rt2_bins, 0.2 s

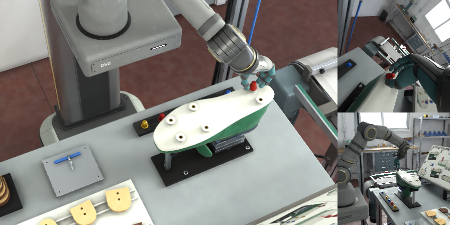R 477 212 205, 1 -1 -100, 5 100 -1, 22, tips 12 22 104, 20 56 105, 5 57 106. Base. Camera 1104 -370 1223, -51 29 -81, 44 90 5

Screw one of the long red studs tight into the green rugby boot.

0 128 128 128 128 128 207 183 128 128 128 128 128 128 128 128 128 128 128 128
